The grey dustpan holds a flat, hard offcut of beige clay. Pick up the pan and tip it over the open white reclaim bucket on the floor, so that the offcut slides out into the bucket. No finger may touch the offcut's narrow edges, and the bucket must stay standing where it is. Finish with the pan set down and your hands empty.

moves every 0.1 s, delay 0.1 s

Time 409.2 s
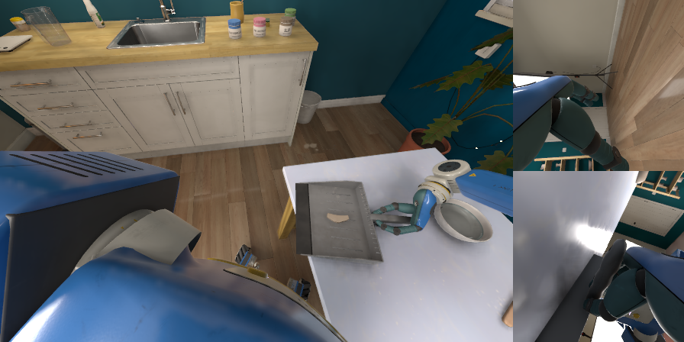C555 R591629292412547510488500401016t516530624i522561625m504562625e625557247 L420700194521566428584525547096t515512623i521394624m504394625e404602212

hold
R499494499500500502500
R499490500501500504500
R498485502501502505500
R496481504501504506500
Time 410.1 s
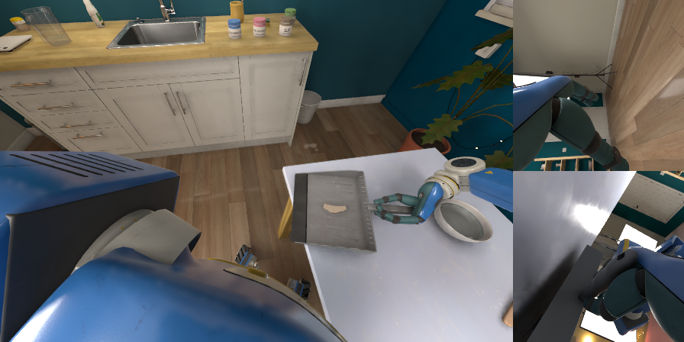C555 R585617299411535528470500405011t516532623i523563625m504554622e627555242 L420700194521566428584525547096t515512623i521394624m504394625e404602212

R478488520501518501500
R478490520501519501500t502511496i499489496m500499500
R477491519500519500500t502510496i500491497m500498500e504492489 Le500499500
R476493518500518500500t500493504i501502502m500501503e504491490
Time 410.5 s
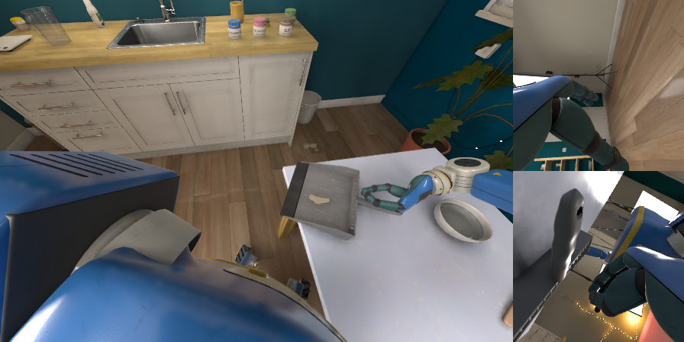C555 R575613310423534553443500418000t515545620i521553623m504553622e629552237 L420700194521566428584525547096t515512623i521394624m504394625e404602213

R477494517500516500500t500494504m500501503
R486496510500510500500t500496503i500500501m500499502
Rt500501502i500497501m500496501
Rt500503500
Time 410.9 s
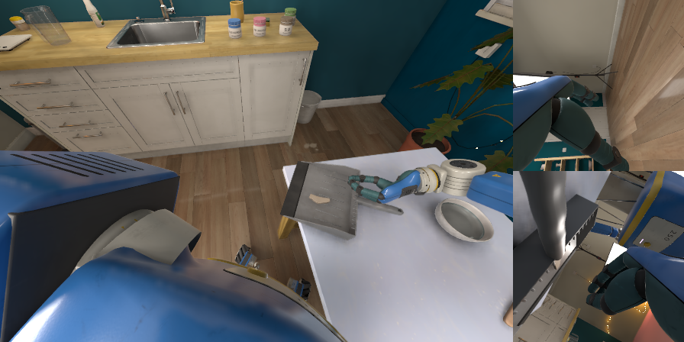C555 R571611314430534562434500425000t515539624i521554625m504553625e630550235 L420699194521566428584525547096t515512623i521394624m504394625e404602212

R500499499t500496500i500502500m500507500
R502499499500499500500t500482500i500520501m500518500
R504499497500498499500t500476500i500523500m500523500
R508500495499496498500i500520499m500518500
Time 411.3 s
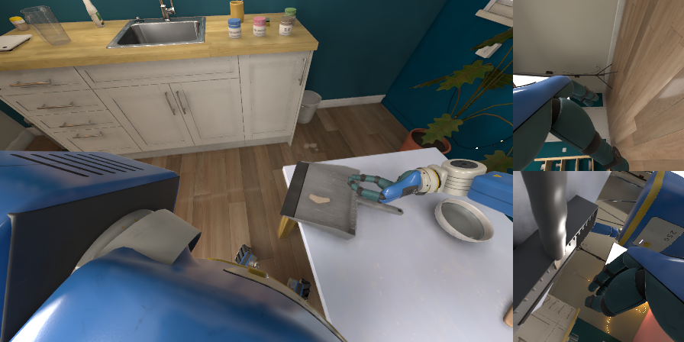C555 R572611313429534561435500424026t515526625i521568627m504567625e630550235 L420699194521566428584525547096t515512623i521394624m504394625e404602212

R512500493499495498500m500510500
R514500492498494498500
R515501491498492497500i500501500
R515503492498490497500
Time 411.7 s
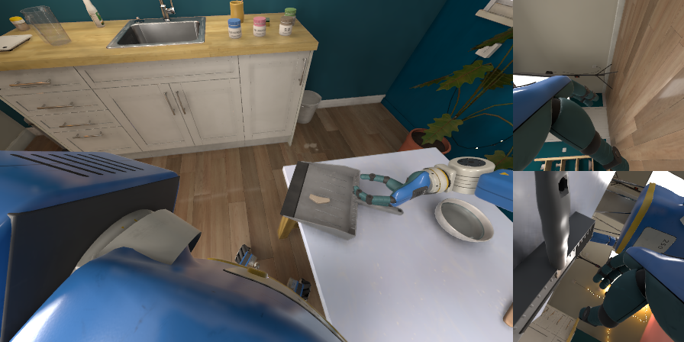C555 R578612309424539552444501417046t515516624i521577625m504577625e630549236 L420700194521566428584525547096t515512623i521394624m504394625e404602212

R515504492498489497500
R513505493498489496500
R511505494498490496500
R509506495498490496500
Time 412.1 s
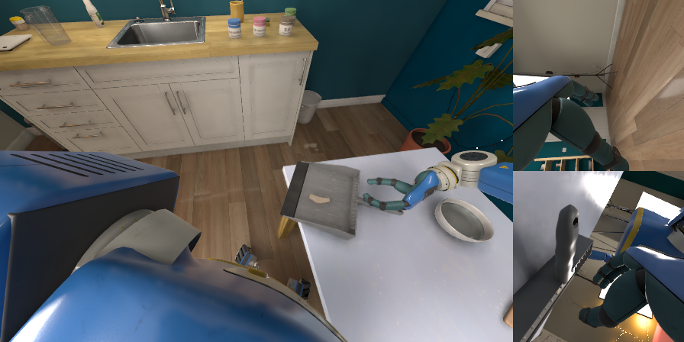C555 R583614306420544540455500410046t515516624i521577625m504577625e628550241 L420699194521566428584525547096t515512623i521394624m504394625e404602212

R507508496498491497500
R505514497499494498500
R503520497
R501519498
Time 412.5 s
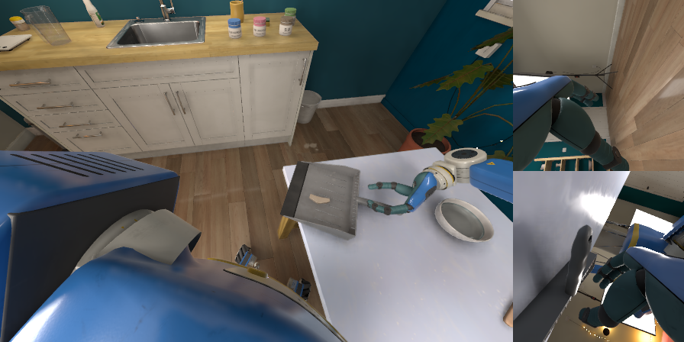C555 R586621305417547532464500407046t515516624i521577625m504577625e626554245 L420699194521566428584525547096t515512623i521394624m504394625e404602212

R499515499e497507506
R498511500
R498508500
R498507499
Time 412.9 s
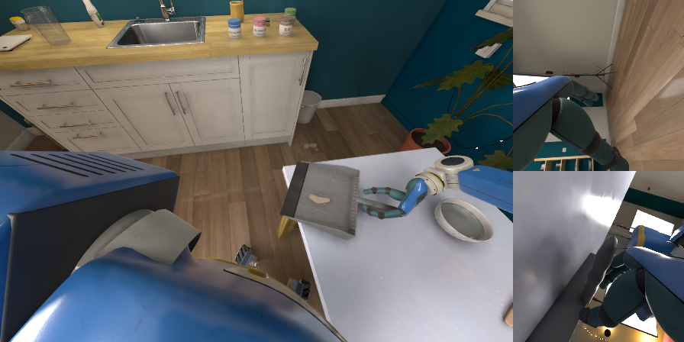C555 R586627305418547532464500407046t515516624i521577625m504577625e625557247 L420700194521566428584525547096t515512623i521394624m504394625e404602212

R498505499
R499503500
hold
hold
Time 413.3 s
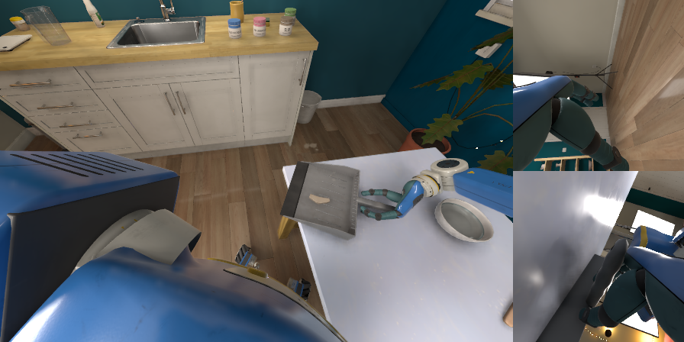C555 R586629305418547532464500407046t515516624i521577625m504577625e624558247 L420700194521566428584525547096t515512623i521394624m504394625e404602212

Rt500505500i500496500m500495500
R499498499
Rt500505500i500496500m500495500
Rt500504500i500496500m500495500
Rt500504500i500496500m500495500
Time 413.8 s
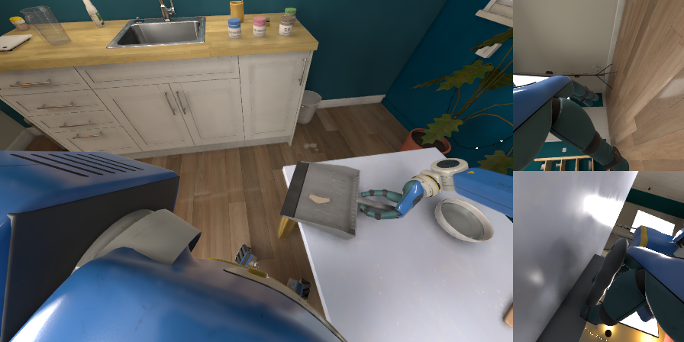C555 R585629305418547532464500407035t515521624i521572625m504571625e624558247 L420700194521566428584525547096t515512623i521394624m504394625e404602212

Rt500504500i500496500m500495500
Rt500504500i500496500m500495500
Rt500504500i500496500m500495500
Rt500504500i500496500m500499500
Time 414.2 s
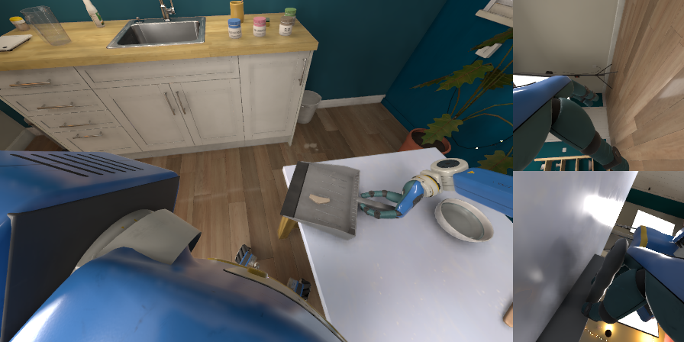C555 R585629305418547532464500407025t515526624i521567625m504565626e624558247 L420700194521566428584525547096t515512623i521394624m504394625e404602212

Rt500505500i500496500
Rt500505500i500496500m500502500
Rt500505500i500496500
Rt500503499i500499499m500498499
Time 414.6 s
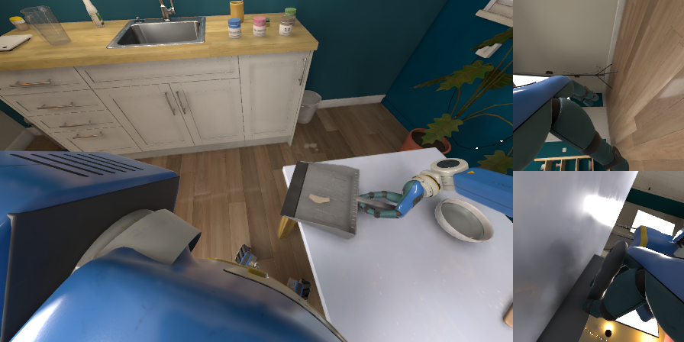C555 R585629305418547532464500407020t515530625i521564626m504566626e624558247 L420700194521566428584525547096t515512623i521394624m504394625e404602212

Rt501511496i500493497m500494498
Rt502519493i499488496m500492497
Rt502522492i499485495m501492497
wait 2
R500495500500500501500
R500491500501500503500
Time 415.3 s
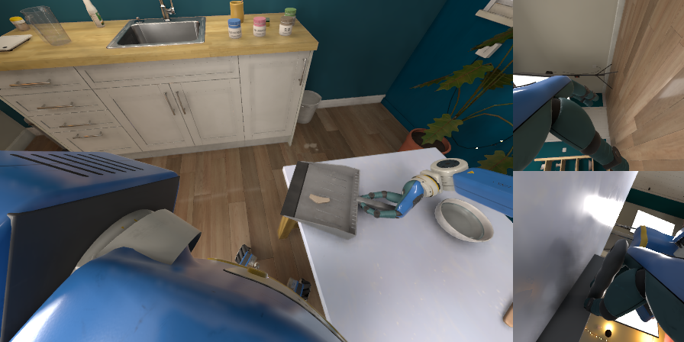C555 R585629305418547532464500407017t515532624i521563625m505563625e624558247 L420700194521566428584525547096t515512623i521394624m504394625e404602212

R500488499502500504500
R499486499502500505500
R499482499502500505500
R500481499502500505500
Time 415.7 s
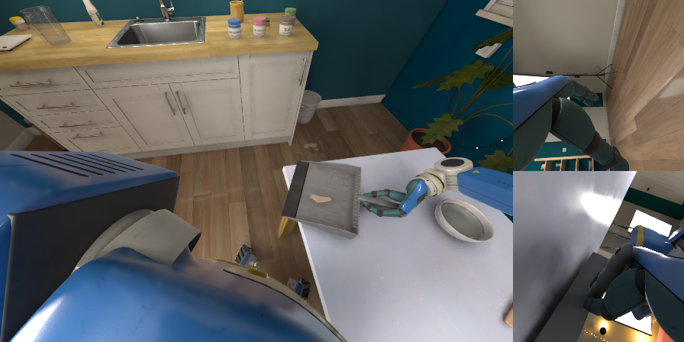C555 R585623305415541533464500407017t516531624i521563625m505563625e625557246 L420700194521566428584525547096t515512623i521394624m504394625e404602212

R500483499502500504500
R499486499
R499490499501500502500
hold
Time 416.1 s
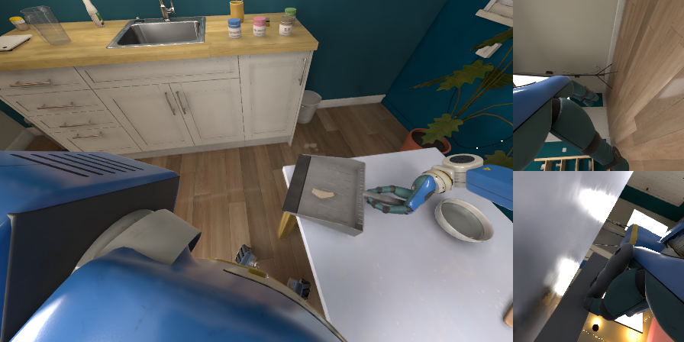C555 R585618305414538534464500407017t516531624i521563625m505563625e626555244 L420700194521566428584525547096t515512623i521394624m504394625e404602212

hold
hold
R497498501501501502500
R495497502501504503500
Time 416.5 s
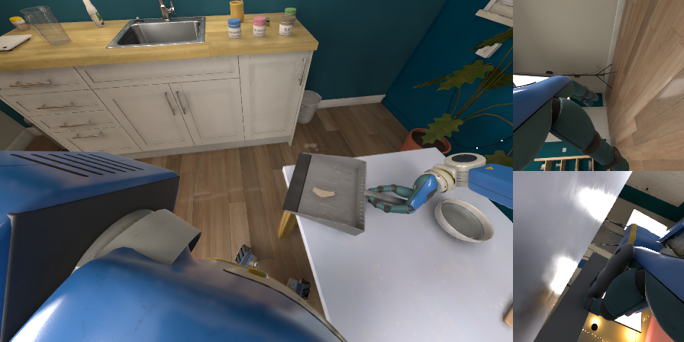C555 R585617305413536534463500407017t516531624i521563625m505563625e626555244 L420700194521566428584525547096t515512623i521394624m504394625e404602212

R491495505501507503500
R488493507501510502500
R483491510501513502500
R480491512501515501500e505490488
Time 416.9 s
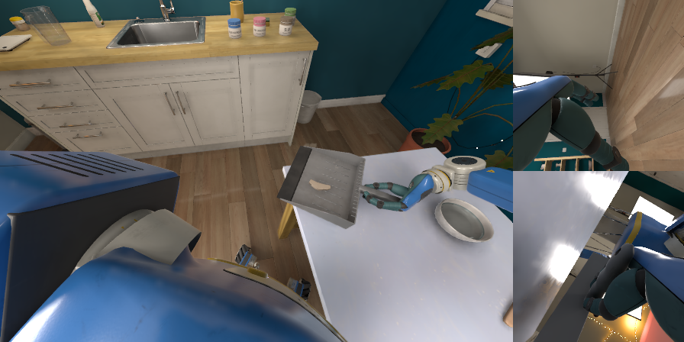C555 R580615309418534546450499413017t516531624i521562625m505563625e628554240 L420700194521566428584525547096t515512623i521394624m504394625e404602212

R478491513501516501500e505491486
R477491513501517501500
R477492513501518501500
R476492513501518501500
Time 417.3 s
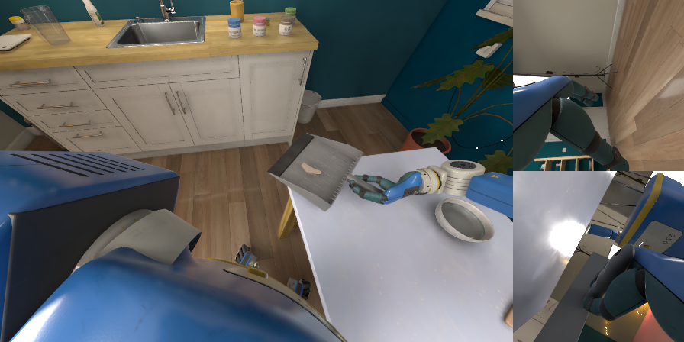C555 R570612316434534568428500430017t516531624i521562625m505563625e630551235 L420699194521566428584525547096t515512623i521394624m504394625e404601212

R474492513501518501500
R474492512501517501500
R474493511501517501500
R473493512501517501500
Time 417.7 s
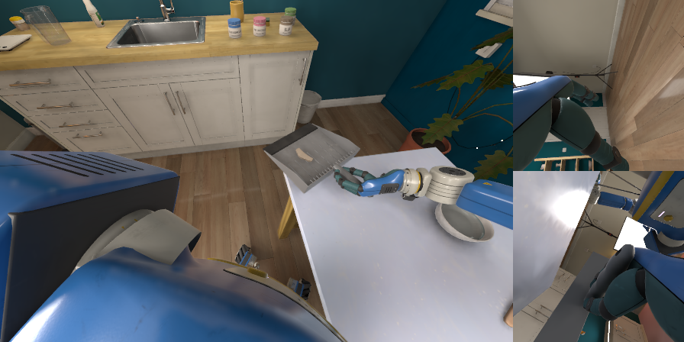C555 R561610322451533581414499448017t516531624i521562625m505563625e631551231 L420699194521566428584525547096t515512623i521394624m504394625e404601212

R473494512501517501500
R472494511501518500500
R471494511501518500500
R470495511501517500500
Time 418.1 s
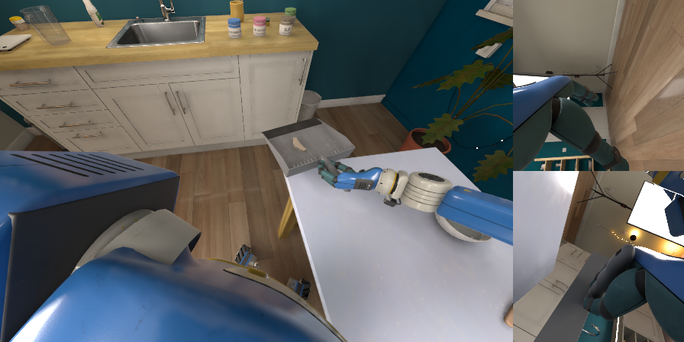C555 R551608328474534590404499472017t516531624i521562625m505563625e631557231 L420699194521566428584525547096t515512623i521394624m504394625e404601212

R471495510501517500500
R470495510502517500500
R470496510502517500500
R469496510502517500500
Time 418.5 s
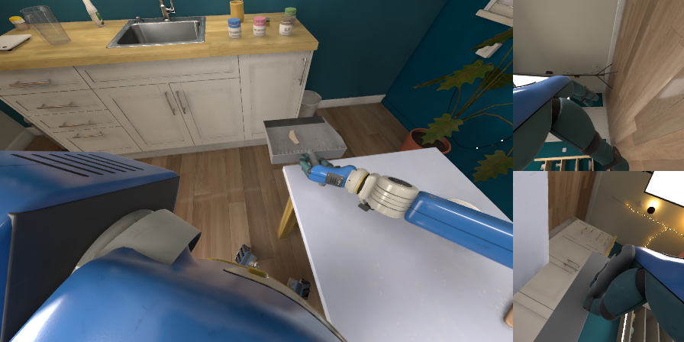C555 R539608332497534594400500497017t516531624i521562625m505563625e626573236 L420699194521566428584525547096t515512623i521394624m504394625e404601212

R469495510502518500500
R469495510502518500500
R469496509501517500500t500521493i500487496m499493498
R469496508501516500500
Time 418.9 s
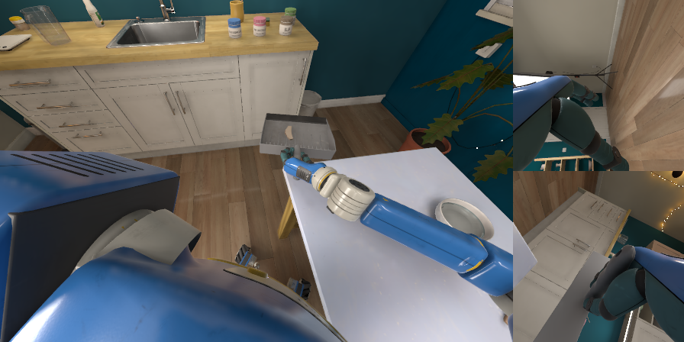C555 R526607337524534591403500526017t516531624i521562625m504563625e612593246 L420699194521566428584525547096t515512623i521394624m504394625e404601212

R473497506502514500500
R478497505502512500500
R484498503501509500500 L500499499
R489497501501505500500
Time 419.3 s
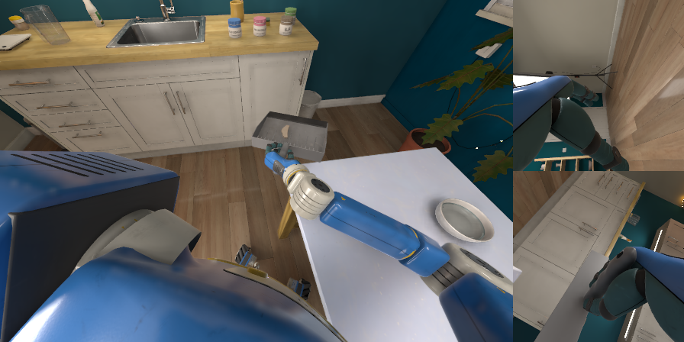C555 R519606339537534586408499540017t516531624i522562625m504563625e597603254 L420699193521566428584525547096t515512623i521394624m504394625e404601212

R495498500502502499500
R499498499502501499500
hold
hold
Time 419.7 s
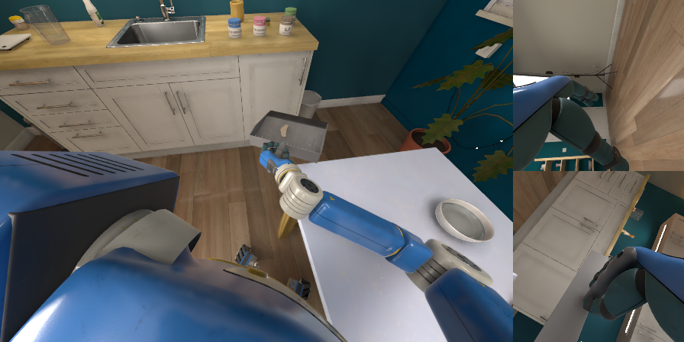C555 R518606339540533586409500542017t516531624i522562625m504563625e594604255 L420699193521566428584525547096t515512623i521394624m504394625e404601212

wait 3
R501498498
R501498498501500499500
hold
hold
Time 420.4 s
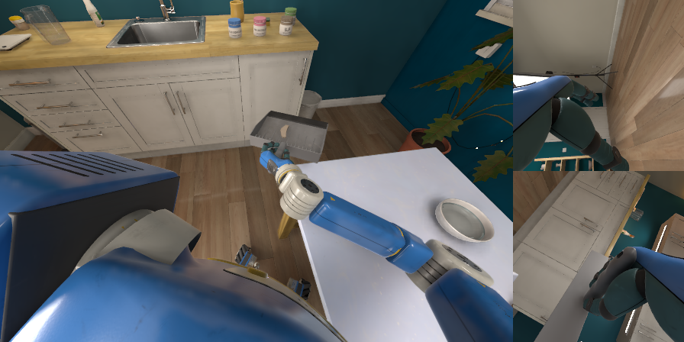C555 R518606339540533586409500542017t516531624i522562625m504563625e595604255 L420699193521566428584525547096t515512623i521394624m504394625e404601212

hold
B501503498
Rt500522492i499488496m501493497 B503508495
B504514491
B506521488
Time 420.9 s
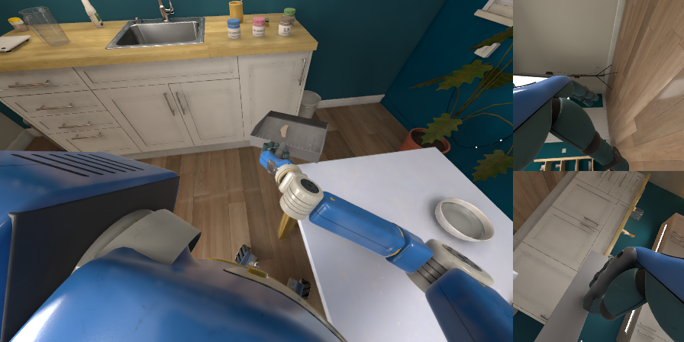C555 R518606339540533586409500542017t516531624i522562625m504563625e593604256 L419699194521566428584525547096t515512623i521394624m504394625e403601214

B508527484
B510532481
B512536478
B514541475
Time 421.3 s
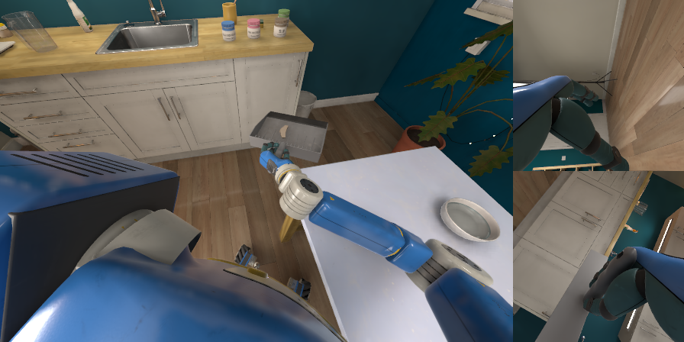C555 R518606339540533586409500542017t515531624i522562625m504563625e592604256 L420699194521566428584525547096t515512623i521394624m504394625e402601215

B515546471
B516550469
B518553467
B519557465
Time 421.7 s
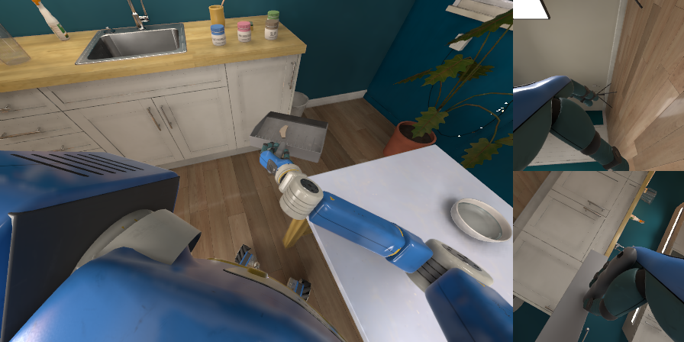C555 R518606339540533586409500542017t515531624i522562625m504564625e592604256 L420699194521566428584525547096t515512623i521394624m504394625e401601216

B520560463
B521563461
B522565460
B523567458
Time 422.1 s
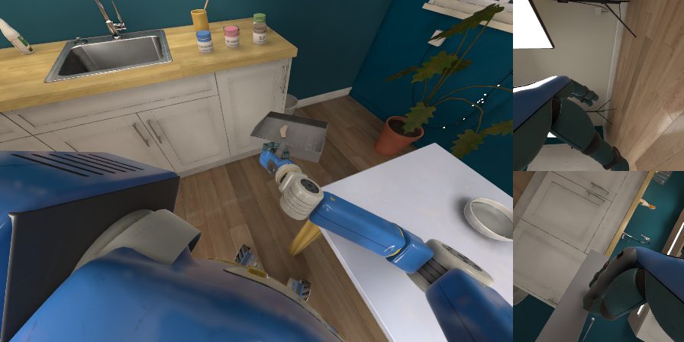C555 R518606339540533586409500542017t515531624i522562625m504564625e592604257 L420699194521566428584525547096t515512623i521394624m504394625e401601217

B523567458
B524568458
B524568458
B523568458
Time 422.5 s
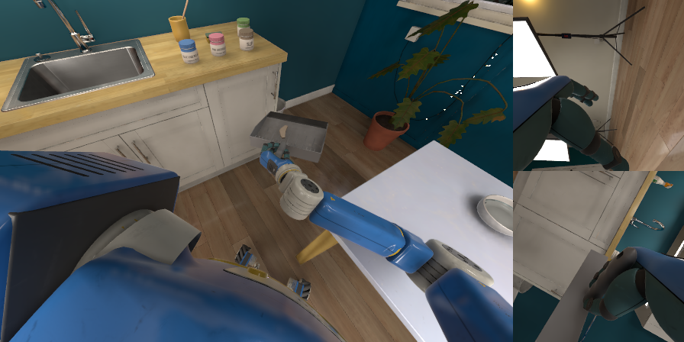C555 R518606339540533586409500542017t515531624i522562625m504564625e595604255 L420699194521566428584525547096t515512623i521394624m504394625e404601212

B523567459
B523566459
B522564460
B520562462
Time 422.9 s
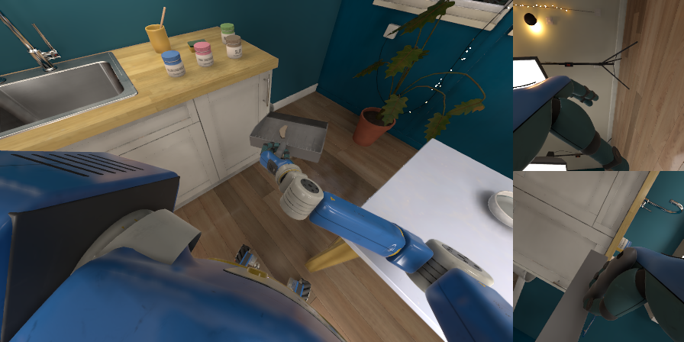C555 R518606339540533586409500542017t515531624i522562625m504564625e593604256 L420699193521566428584525547096t515512623i521394624m504394625e402601216

B519559464
B519555466
B518551468
B516547471
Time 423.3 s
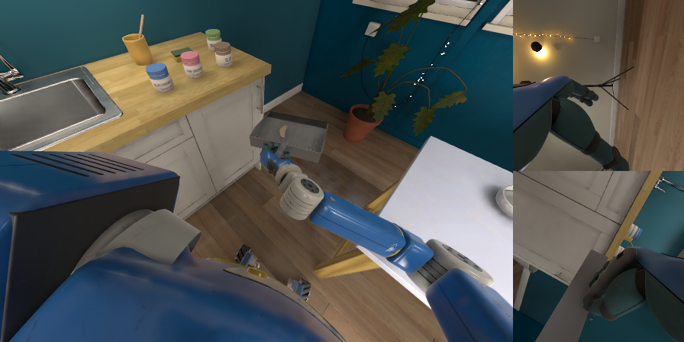C555 R518606339540533586409500542017t515531624i522562625m504564625e596604254 L421699193521566428584525547096t515512623i521394624m504394625e405601211

B514543473
B512538476
B510533479
B509528483
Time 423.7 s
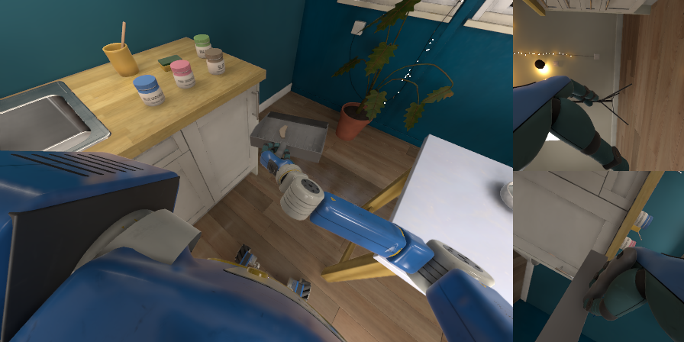C555 R519606338540533586409500542017t515531624i522562625m504564625e596604254 L421699193521566427584525547096t515512623i521394624m504394625e405601211

B507523486
B505517490
B504511493
B502505497
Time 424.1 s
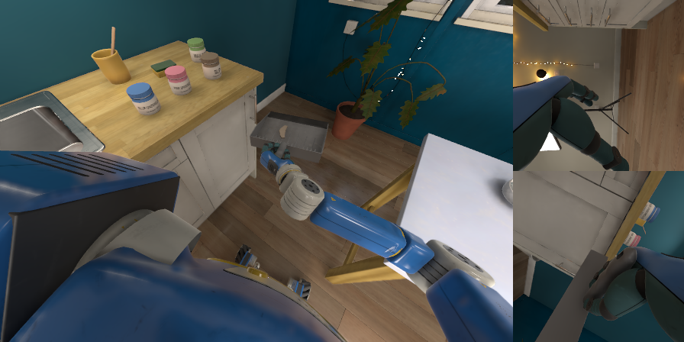C555 R519606338540533586409500542017t515531624i522562625m504564625e596604254 L421699193521566427584525547096t515512623i521394624m504394625e406601211

hold
hold
Rt502522492m500492496
hold
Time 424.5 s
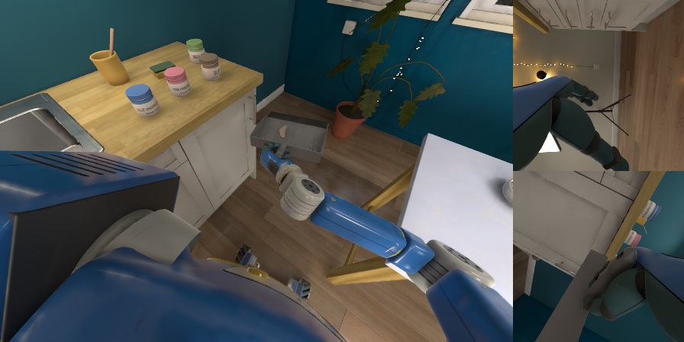C555 R518606339540533586409500542017t515531624i522562625m504563625e595604255 L420699193521566428584525547096t515512623i521394624m504394625e404601212

hold
hold
L500499499 B504500501
B510500502
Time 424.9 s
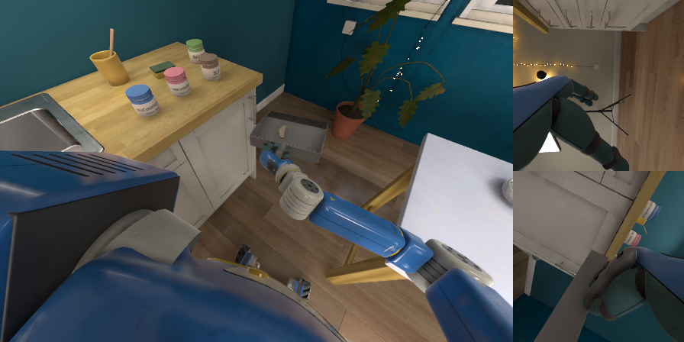C555 R518606339540533586409500542017t516531624i522562625m504563625e595604255 L420699193521566428584525547096t515512623i521394624m504394625e405601212

B517500502
B523500503
B530500505
B536500506
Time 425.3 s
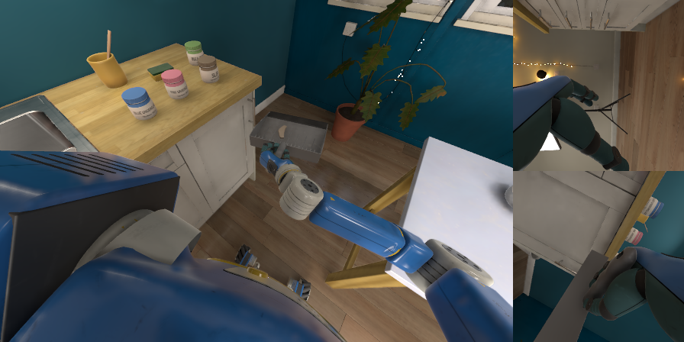C555 R518606339540533586409500542017t516531624i522562625m504563625e595604255 L420699194521566428584525547096t515512623i521394624m504394625e405601212

B540500506
B545500507
B550501508
B555501509
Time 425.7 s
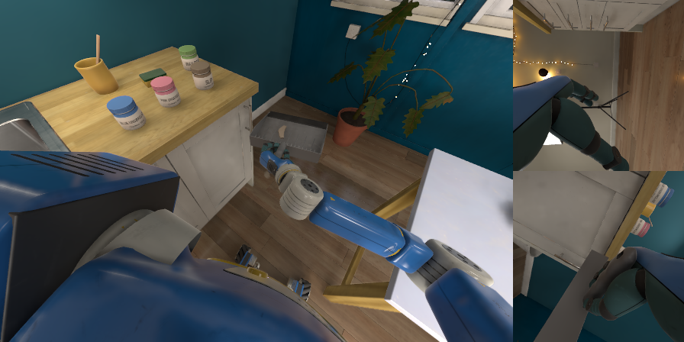C555 R518606339540533586409500542017t516531624i522562625m504563625e596604258 L420699194521566428584525547096t515512623i521394624m504394625e406601214

B559501510
B563501510
B565501510
B568501511
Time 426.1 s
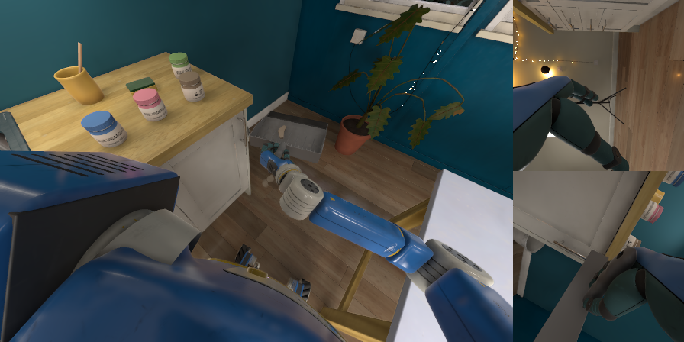C555 R518606339540533586409500542017t516531624i522562625m504563625e596604259 L420699194521566428584525547096t515512623i521394624m504394625e406601215

B569501511
B572501511
B572501512
B572501512
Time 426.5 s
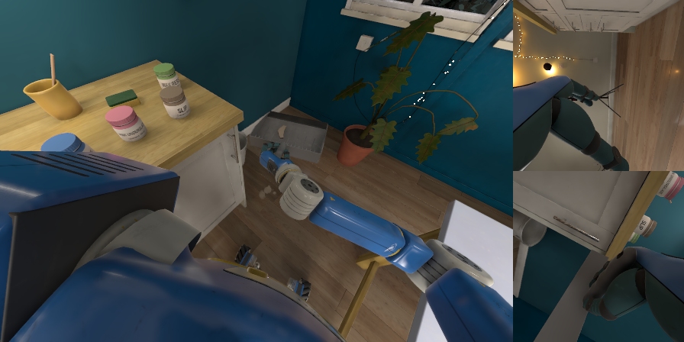C555 R518606339540533586409500542017t516531624i522562625m504563625e596604259 L420699193521566428584525547096t515512623i521394624m504394625e406601215

B571501511
B570501511
B569501511
B568501511
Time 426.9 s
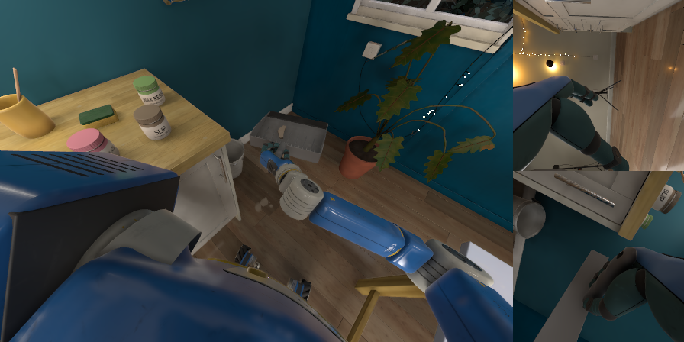C555 R518606339540533586409500542017t516531624i522562625m504563625e596604259 L420699193521566428584525547096t515512623i521394624m504394625e406601215

B565501510
B561500510
B557500509
R500497497 B553501509
